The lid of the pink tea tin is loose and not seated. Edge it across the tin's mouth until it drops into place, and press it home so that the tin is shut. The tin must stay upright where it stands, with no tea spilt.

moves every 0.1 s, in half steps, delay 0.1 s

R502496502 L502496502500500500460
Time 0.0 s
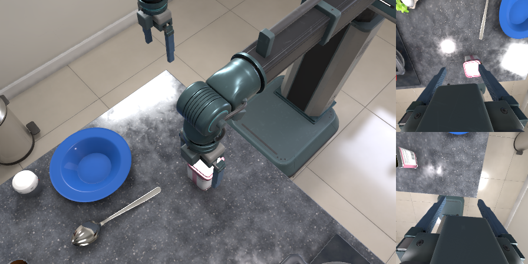C561 R473673412500600500432500573080e492610429 L502673325500600500431500573080e520610343

L508496501497500504460
L518496501493500507460
L536494501486500514500
L550490501481500520460
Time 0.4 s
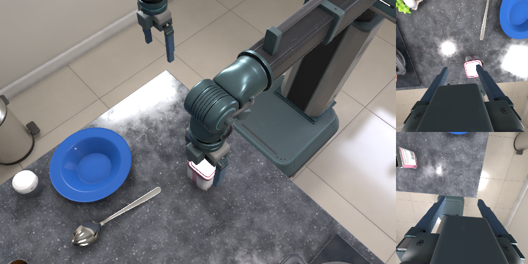C561 R473673412500600500432500573080e492610430 L504673325497600497431500573063e523610344

L558486502477500521460
R502496500 L557482500477500521460
L546482501479500517500
L534486501486500512500
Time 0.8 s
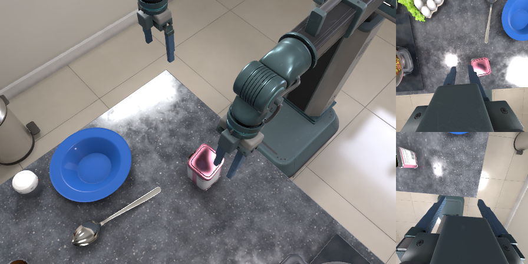C561 R473673412500600500432500573080e492610430 L516671325482597481431501573021e542610354

L518490501493500507500
hold
hold
hold
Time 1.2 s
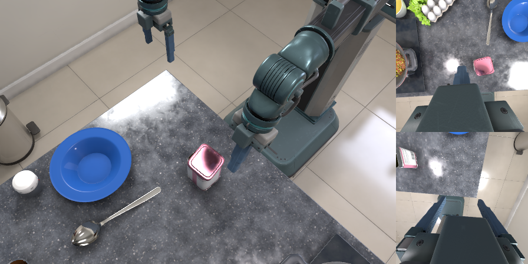C561 R473673412500600500432500573080e492610429 L519669324478595477431502573000e550610358

hold
R502498502 L502498502
R502504502e500508500 L502504502e498508502
R502516502e500520500 L502516502e498520502
R500532502e500534500 L502532502e498534502
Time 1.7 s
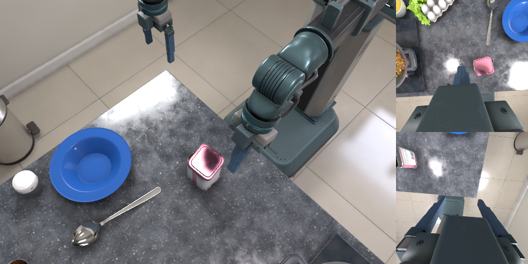C561 R473674412500600500432500573080e492610429 L519670325478595477431502573000e549610358

R500544502e498544500 L502544502e496544499
R502554502e500546500 L502554502e495546495
R502556502e500546500 L502556502e493546495
R502556500e500546500 L502554500e495546495
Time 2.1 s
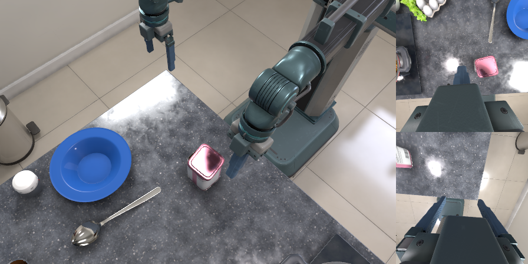C561 R473683412500600500432500573080e492619429 L519680325479595477431502573000e549619358

R502554500e500546498 L502552500e498546500
R502556502e500544500 L502552500e498544500
R502556502e500546500 L500554502e496546499
R502556502e500544500 L500552502e496544499
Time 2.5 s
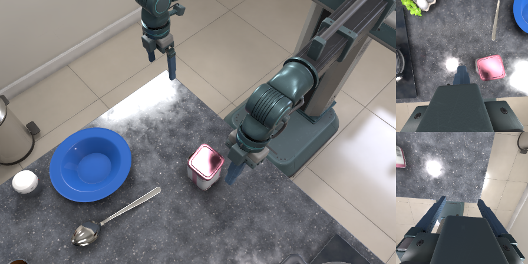C561 R473693412500600500432500573080e492629429 L519690325479595478431502573000e549629357

R502554500e500544500 L502550502e498544502
R502554500e498546500 L502552502e498546500
R500554502e498546500 L502552500e498546500
R500548502e500546500 L502546500e500546502
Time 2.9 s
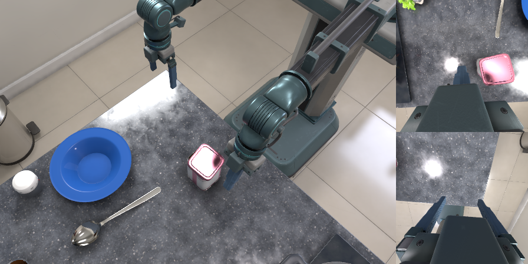C561 R473703412500600500432500573080e492639429 L519700325479595478431502573000e549639358

R502536502e500540500 L502534500e503540507
R502518500e500522500 L502516502498500502500e501522504
hold
hold
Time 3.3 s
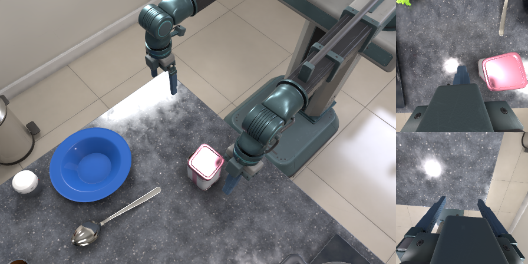C561 R473710412500600500432500573080e492647429 L519706325478595476431502573000e549647358

hold
hold
L496500512502500498500
L491502523505500495500
L486502528507500493500
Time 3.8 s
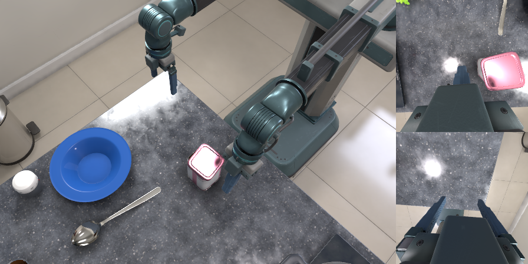C561 R473709412500600500432500573080e492647429 L518706326479595478431502573000e549647359

L486502526507500495500
L489500521505500497500
R502496502 L490498515
L492496511500500502500
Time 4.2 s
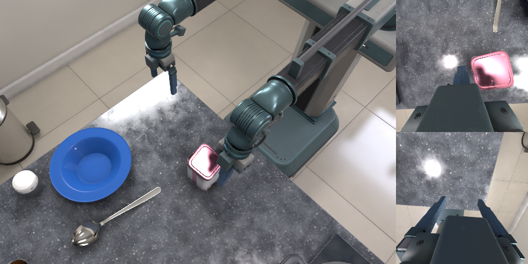C561 R473709412500600500432500573080e492647429 L515707331482597481431501573000e544647360

L493492507497500506500
L495490505493500509500
L493488505490500511500
L493488505491500509500
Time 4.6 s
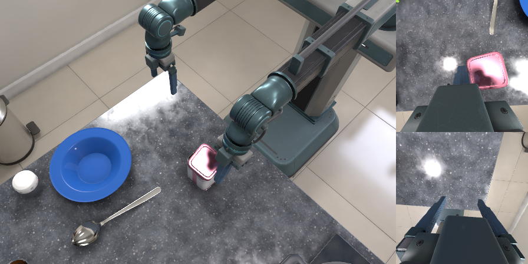C561 R473709412500600500432500573080e492647429 L513706332478595478431501573000e545647363

L493488505493500509500
L493488507493500509500
L495486507493500509500
L495486507493500509500
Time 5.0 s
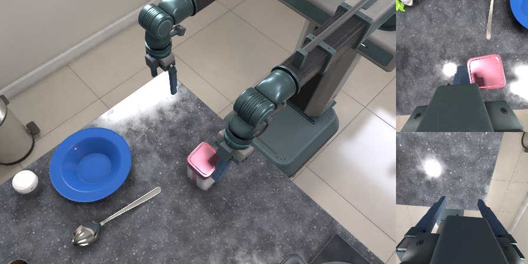C561 R473709412500600500432500573080e492647429 L512705333472592473431501572000e547647367

L493488505495500507500
L495490503495500505500
L500490500495500505500
L507486497493500507500
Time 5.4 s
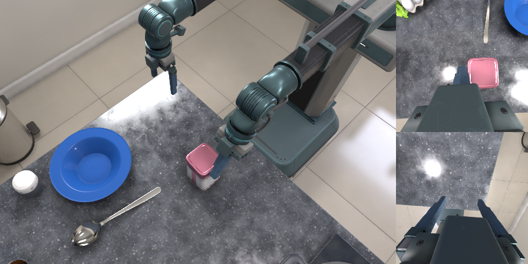C561 R473709412500600500432500573080e492647429 L510703333468589469431500572000e549647370

L509482493491500509500
L509484495491500507500
hold
hold
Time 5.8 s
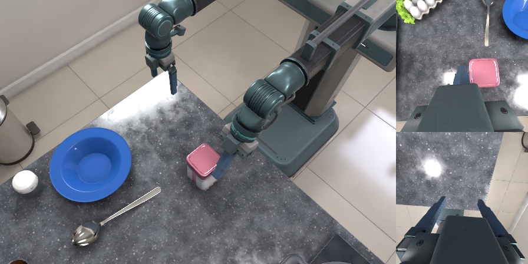C561 R473709412500600500432500573080e492647429 L512701332464586464431501572000e552647372

L500496500500500502500
hold
hold
hold
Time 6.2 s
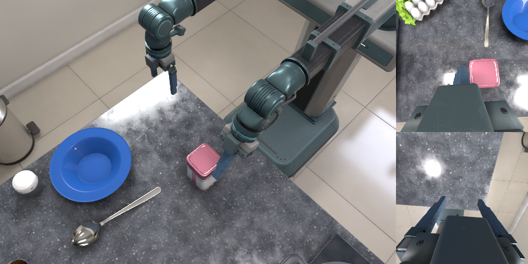C561 R473709412500600500432500573080e492647429 L512700332463585464431501572000e553647373

hold
L504496503
L503496505
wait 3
L497494506500500502500
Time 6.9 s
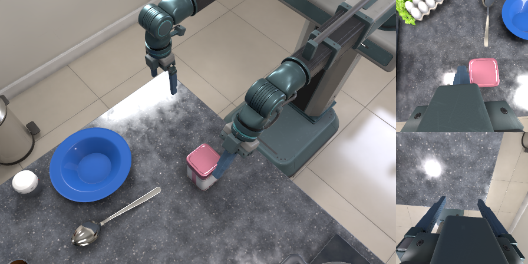C561 R473709412500600500432500573080e492647429 L512700332463585464431501572000e553647373

L492492515497502504500
L482492530499502506500
L472492542501500506500
L467496546505500505500
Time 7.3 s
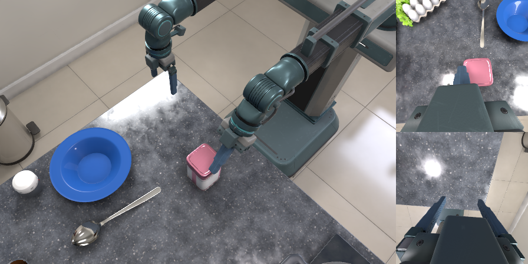C561 R473709412500600500432500573080e492647429 L509699337460584464432499573000e553647376

L470500542506500501500
L482504528507500497500
L490508517507502495500
L497510508509502493500
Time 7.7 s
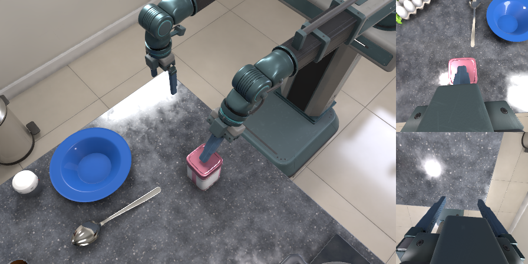C561 R473709412500600500432500573080e492647429 L504700344460586467431496573000e548647381

L499510504507500491500
L502508500505500491500
L502508502505500493500
hold
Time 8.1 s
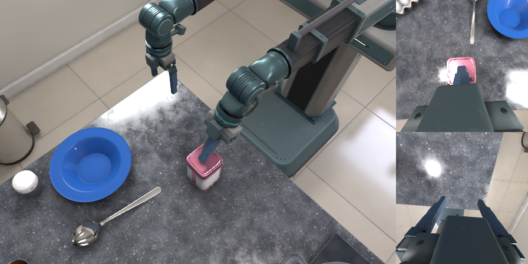C561 R473709412500600500432500573080e492646429 L503702344464589470432497573000e545646379

hold
L502498500499500504500
L498500498500500500505
hold
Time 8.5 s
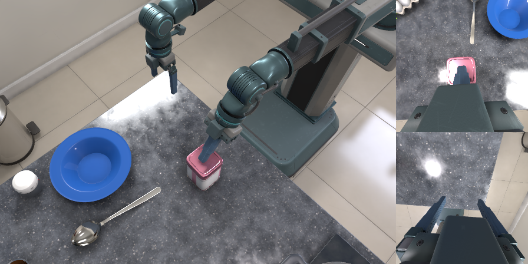C561 R473709412500600500432500573080e492647429 L503702344463588470432496573000e545647379

hold
hold
hold
L500496498500500502500
L502492500497500508500
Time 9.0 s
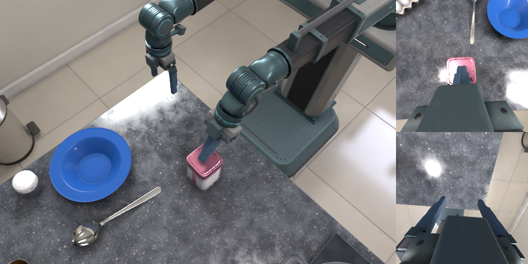C561 R473709412500600500432500573080e492646429 L503702344464588470432497573000e545646379

L511486508495500509500
L524484518495500509540
L542488534497500506540
L558494547500500502540
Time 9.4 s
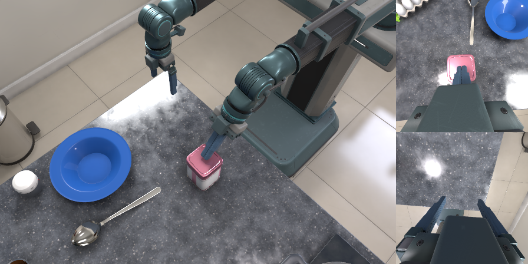C561 R473709412500600500432500573080e492646429 L506700346459585467432495573000e550646382

L569500554501500496540
L575504557503500494540
L571510557507500491540
L565514554510500487540
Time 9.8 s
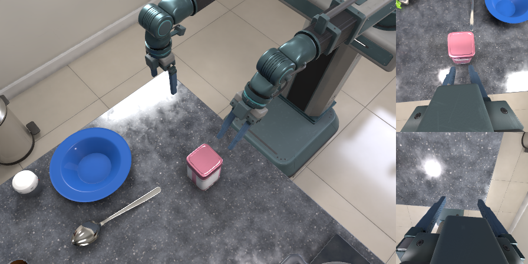C561 R473709412500600500432500573080e492646429 L520701358461586469432496573039e562646392

L553514542510500487540
L538510532510500489500
L520506517505500493500
hold
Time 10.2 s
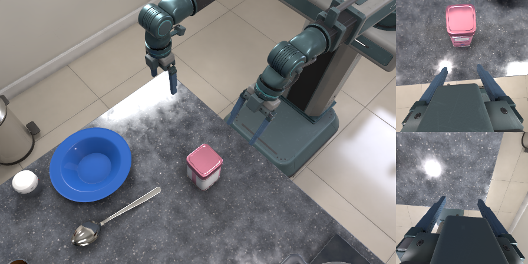C561 R473709412500600500432500573080e492646429 L530704366468591474431496573079e569646398

hold
hold
hold
hold
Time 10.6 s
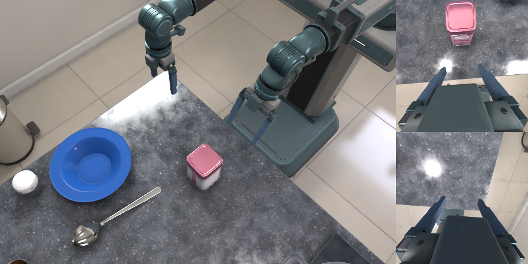C561 R473709412500600500432500573080e492646429 L530704366469592475431497573080e569646398

hold
hold
hold
hold
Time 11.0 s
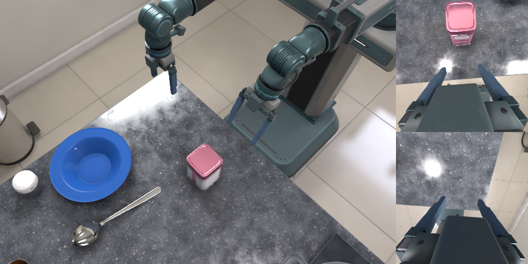C561 R473709412500600500432500573080e492646429 L530704366469592475431497573080e569646398

hold
hold
hold
hold
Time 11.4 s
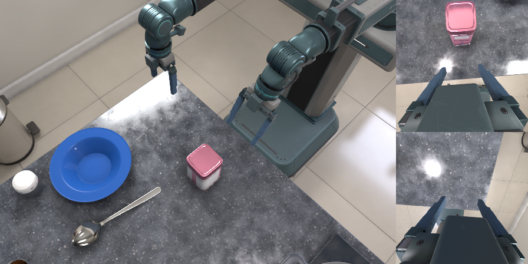C561 R473709412500600500432500573080e492646429 L530704366469592475431497573080e569646398

done
